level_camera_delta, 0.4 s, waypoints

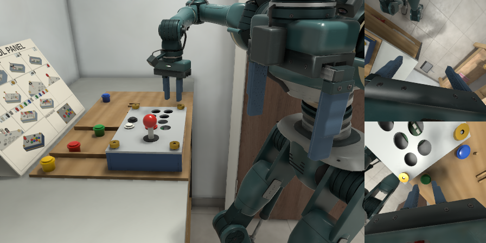R -34 310 866, 0 100 0, -89 0 45, 33. L 119 145 303, 0 100 0, 32 0 -95, 110. Base. Camera 401, -1 42 91, 100 1 0

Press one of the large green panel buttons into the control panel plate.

R500505502500500500500 L500500500
